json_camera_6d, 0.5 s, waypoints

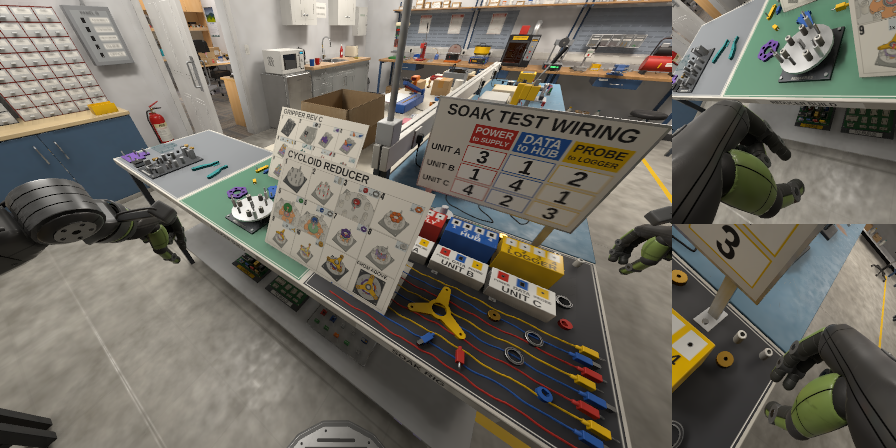R 649 89 506, 0 76 65, 45 -58 68, 19, tips 15 30 125, 24 64 126, 6 64 125, -10 40 66, -22 39 59. L -344 59 489, 0 74 67, 13 66 -74, 12, tips 15 -28 125, 15 -66 126, 6 -44 74, -10 -40 66, -21 -39 59. Base. Head 0 41. Camera 1400, 0 -75 -66
{"right": {"position": [0.649, 0.089, 0.506], "rotation": [-0.894, -0.291, 0.342, 0.449, -0.584, 0.676], "gripper": 0.019, "thumb": [0.015, 0.030, 0.125], "index": [0.024, 0.064, 0.126], "middle": [0.006, 0.064, 0.125], "ring": [-0.010, 0.040, 0.066], "little": [-0.022, 0.039, 0.059]}, "left": {"position": [-0.344, 0.059, 0.489], "rotation": [0.991, -0.089, 0.099, 0.133, 0.661, -0.738], "gripper": 0.012, "thumb": [0.015, -0.028, 0.125], "index": [0.015, -0.066, 0.126], "middle": [0.006, -0.044, 0.074], "ring": [-0.010, -0.040, 0.066], "little": [-0.021, -0.039, 0.059]}, "base": [0.000, 0.000, 0.000], "head": [0.001, 0.721]}

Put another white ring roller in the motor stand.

{"right": {"position": [0.697, 0.086, 0.603], "rotation": [-0.894, -0.289, 0.343, 0.449, -0.585, 0.676], "gripper": 0.028, "thumb": [0.015, 0.025, 0.125], "index": [0.024, 0.068, 0.126], "middle": [0.006, 0.069, 0.125], "ring": [-0.010, 0.040, 0.066], "little": [-0.021, 0.039, 0.059]}, "left": {"position": [-0.345, 0.060, 0.490], "rotation": [0.991, -0.091, 0.097, 0.134, 0.661, -0.739], "gripper": 0.011, "thumb": [0.015, -0.028, 0.125], "index": [0.015, -0.065, 0.126], "middle": [0.006, -0.044, 0.073], "ring": [-0.010, -0.040, 0.066], "little": [-0.021, -0.039, 0.059]}, "base": [0.000, 0.000, 0.000], "head": [0.003, 0.720]}
